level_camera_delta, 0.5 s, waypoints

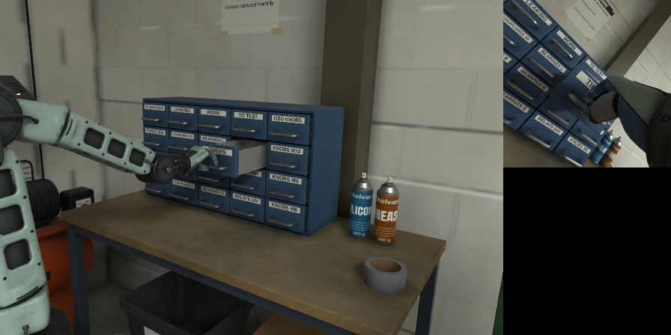R -129 271 1184, 45 63 64, 35 -78 52, 2, tips 14 35 104, 18 49 105, 4 50 105, -10 51 102, -23 47 92. Camera 1363, 0 22 98, 100 -2 0

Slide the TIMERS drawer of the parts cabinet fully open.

R496498495501500501505t500496500i500504500m500503501r500503500l500504500
